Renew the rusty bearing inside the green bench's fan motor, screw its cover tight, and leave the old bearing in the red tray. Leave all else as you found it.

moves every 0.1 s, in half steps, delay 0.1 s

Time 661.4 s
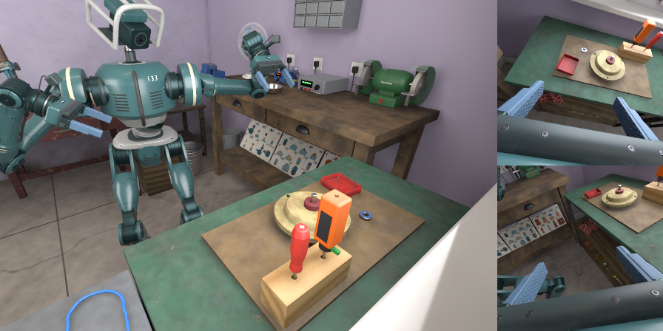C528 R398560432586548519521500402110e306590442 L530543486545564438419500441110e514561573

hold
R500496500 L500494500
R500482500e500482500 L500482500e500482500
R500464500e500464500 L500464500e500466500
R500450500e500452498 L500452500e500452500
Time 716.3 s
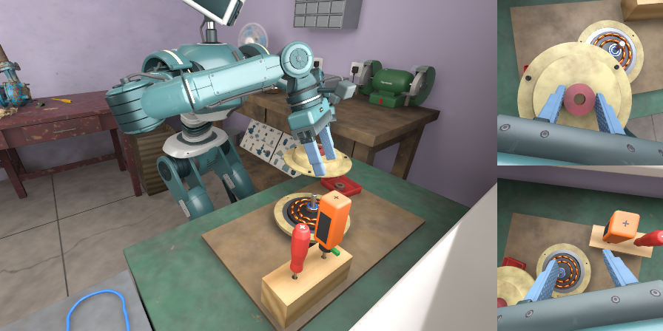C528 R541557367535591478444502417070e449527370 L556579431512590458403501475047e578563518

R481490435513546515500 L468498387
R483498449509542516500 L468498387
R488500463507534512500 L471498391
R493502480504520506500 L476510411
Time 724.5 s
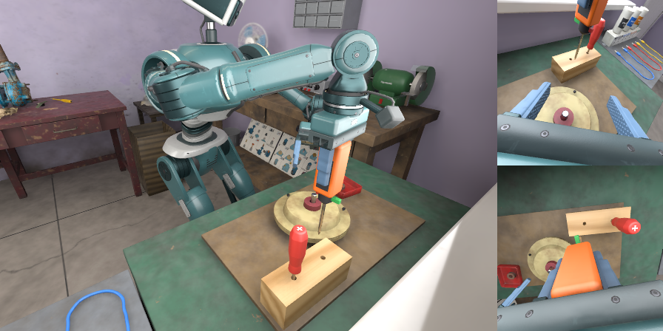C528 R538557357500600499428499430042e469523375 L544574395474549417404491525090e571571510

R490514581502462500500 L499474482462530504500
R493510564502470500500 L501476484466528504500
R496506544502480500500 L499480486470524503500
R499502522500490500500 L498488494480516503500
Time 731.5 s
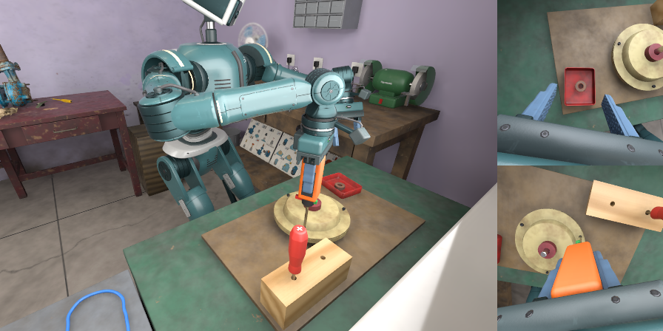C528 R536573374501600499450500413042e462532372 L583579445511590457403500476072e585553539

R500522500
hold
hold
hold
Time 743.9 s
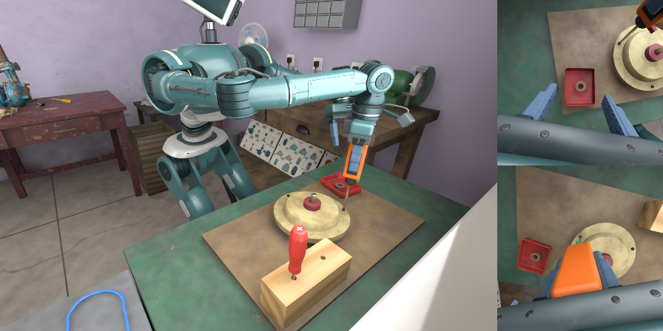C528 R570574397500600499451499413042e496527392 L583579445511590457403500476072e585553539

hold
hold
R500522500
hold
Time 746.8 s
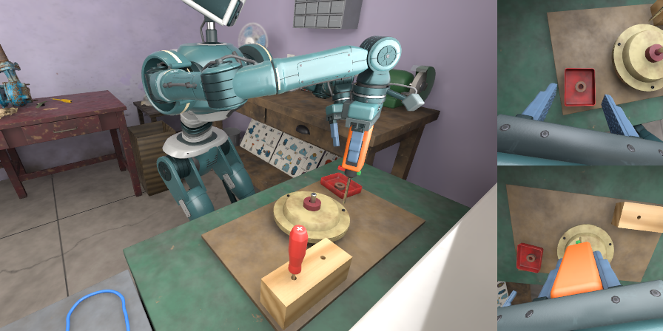C528 R561560382501600499440500420042e489521387 L583579445511590457403500476072e585553539

R448500410500526500500
R447500408498526500500
R448500410498524500500
R448500412500524500500
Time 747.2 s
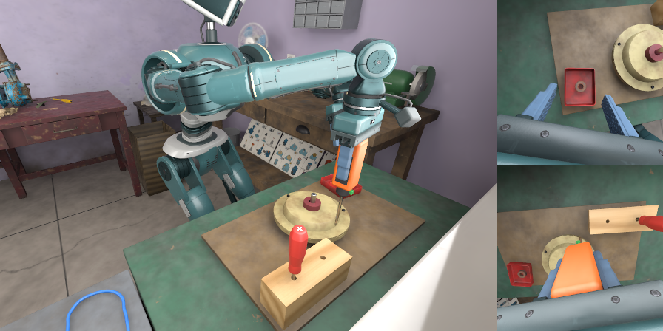C528 R550560363500600499426500432042e479522380 L583579445511590457403500476072e585553539

R452500418500524500500
R463504436500518500500
R476506459498512500500
R487504481
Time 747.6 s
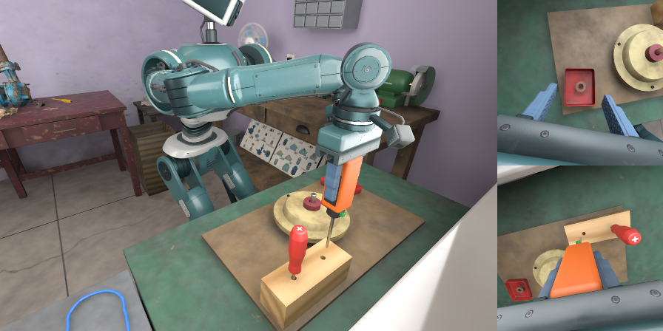C528 R541561348501600500417500444042e473522377 L583579445511590457403500476072e585553539

hold
hold
hold
R500516502502500500500
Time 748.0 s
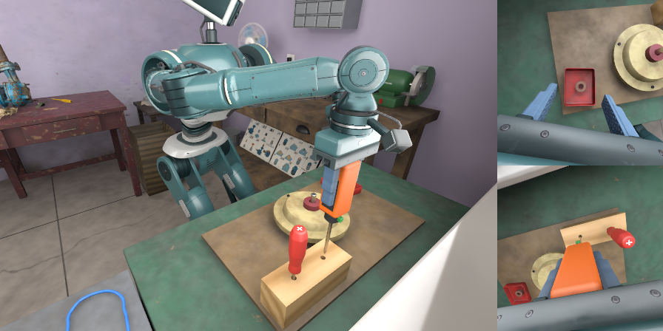C528 R540562346500600499416500445042e472522377 L583579445511590457403500476072e585553539

R500534502
R498550502
R498556502
R500556502
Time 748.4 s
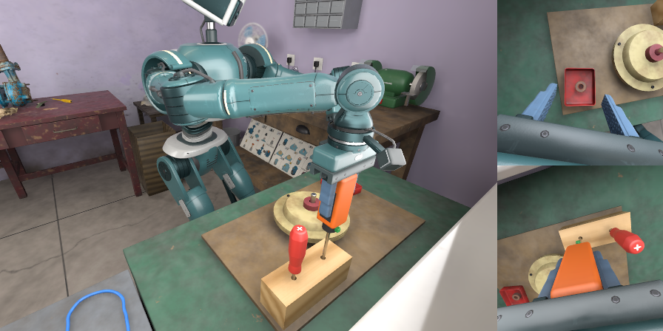C528 R540570346500600500416500445042e471525376 L583579445511590457403500476072e585553539

R500552500
R500540500
R500528500500502500520
R500512500
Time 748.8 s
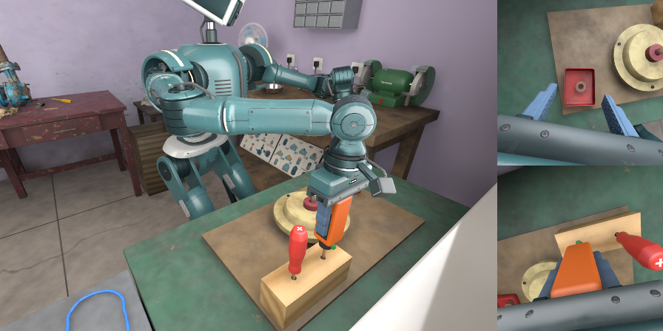C528 R540580346500600500416500445042e470531375 L583579445511590457403500476072e585553539

hold
hold
hold
hold
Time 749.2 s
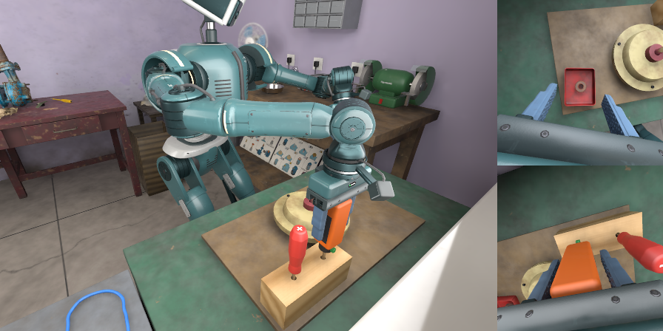C528 R540581346500600500416500446062e470531375 L583579445511590457403500476072e585553539

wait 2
R489484515
R478466533500498500528
R464446552498496498500
R455440564496496496500
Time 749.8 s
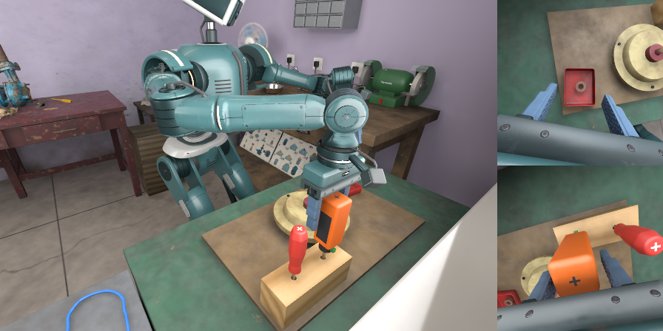C528 R537576351501600499416500445062e467530373 L583579445511590457403500476072e585553539

R443444571492492492500
R438454575487486489500
R434462575483482485500
R434466575481480485500
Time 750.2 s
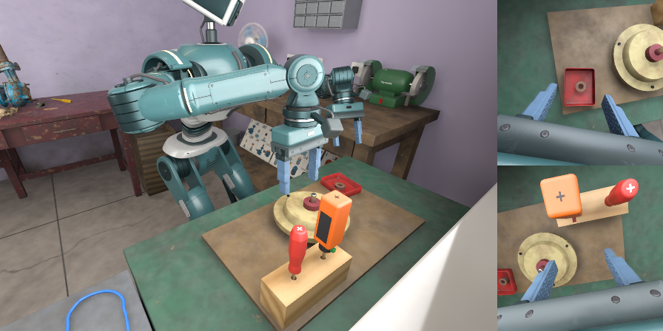C528 R525565366508599491421501439080e450527370 L583579445511590457403500476072e585553539

R434468575481480485500
R438470573483480485500
R449474559485484487500e440490507
R466482540490488491500
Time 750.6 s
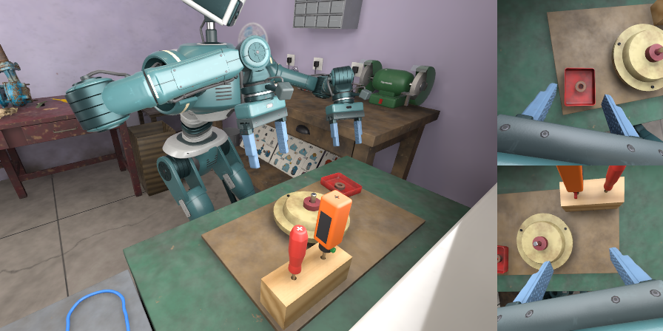C528 R512558381522595479430500428090e433526370 L583579445511590457403500476072e585553539

R483492521
R494498508
hold
hold
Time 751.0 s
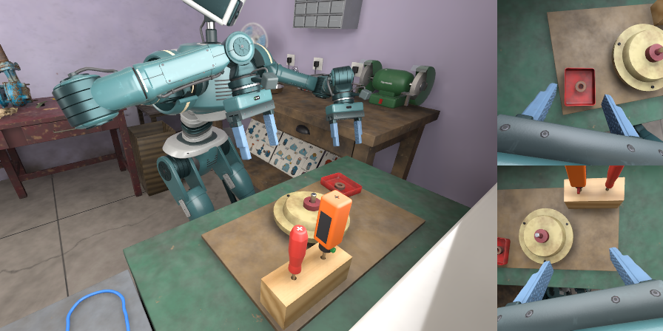C528 R508557385525594477433500426090e427525370 L583579445511590457403500476072e585553539

hold
hold
hold
hold
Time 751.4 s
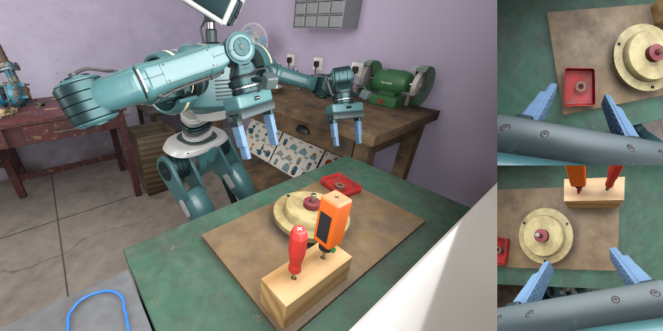C528 R508557385525594477433500426090e427525370 L583579445511590457403500476072e585553539

hold
hold
hold
hold
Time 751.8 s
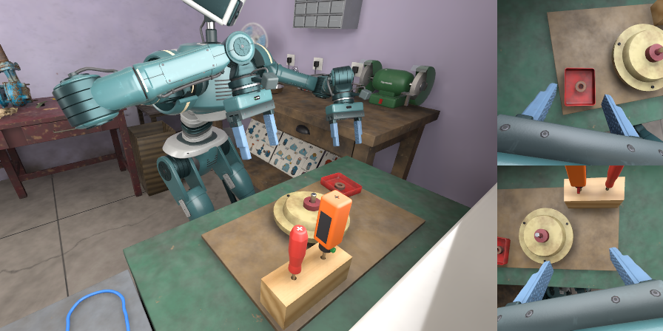C528 R508557385525594477433500426090e427525370 L583579445511590457403500476072e585553539

done
